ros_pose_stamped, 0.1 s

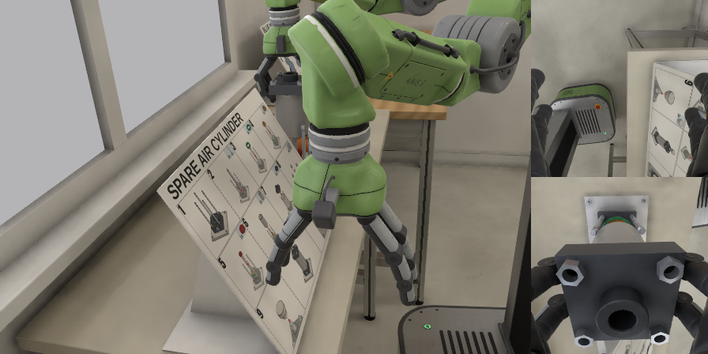R 484 44 1014, -2 -1 -100, -99 12 2, 54, tips 18 -35 140, 18 35 139, -18 35 139, -18 -35 139. L 371 610 983, 0 0 -100, 98 -18 0, 126, tips 18 74 147, 18 -74 147, -18 -74 147, -18 74 147. Base. Camera 357 1086 1339, 17 -88 -44, -99 -15 -8
right_pose: {position: {x: 0.4838, y: 0.0438, z: 1.0138}, orientation: {x: 0.662, y: -0.750, z: -0.004, w: 0.013}}
right_gripper: {position: 0.0535}
right_thumb: {thumb_x: 0.0184, thumb_y: -0.0347, thumb_z: 0.1399}
right_index: {index_x: 0.0184, index_y: 0.0349, index_z: 0.1387}
right_middle: {middle_x: -0.0184, middle_y: 0.0352, middle_z: 0.1393}
right_ring: {ring_x: -0.0184, ring_y: -0.0351, ring_z: 0.1390}
left_pose: {position: {x: 0.3708, y: 0.6102, z: 0.9828}, orientation: {x: 0.767, y: 0.642, z: 0.000, w: 0.002}}
left_gripper: {position: 0.1261}
left_thumb: {thumb_x: 0.0184, thumb_y: 0.0740, thumb_z: 0.1466}
left_index: {index_x: 0.0184, index_y: -0.0741, index_z: 0.1465}
left_middle: {middle_x: -0.0184, middle_y: -0.0741, middle_z: 0.1465}
left_ring: {ring_x: -0.0184, ring_y: 0.0741, ring_z: 0.1465}
base: {forward: 0.0000, left: 0.0000, turn_left: 0.000}

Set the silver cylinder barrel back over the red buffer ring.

right_pose: {position: {x: 0.4835, y: 0.0433, z: 0.9821}, orientation: {x: 0.662, y: -0.750, z: -0.003, w: 0.010}}
right_gripper: {position: 0.0386}
right_thumb: {thumb_x: 0.0183, thumb_y: -0.0108, thumb_z: 0.1300}
right_index: {index_x: 0.0194, index_y: 0.0036, index_z: 0.1276}
right_middle: {middle_x: -0.0174, middle_y: 0.0032, middle_z: 0.1283}
right_ring: {ring_x: -0.0174, ring_y: -0.0034, ring_z: 0.1278}
left_pose: {position: {x: 0.3706, y: 0.6101, z: 0.9828}, orientation: {x: 0.767, y: 0.642, z: -0.001, w: 0.002}}
base: {forward: 0.0000, left: 0.0001, turn_left: 0.000}
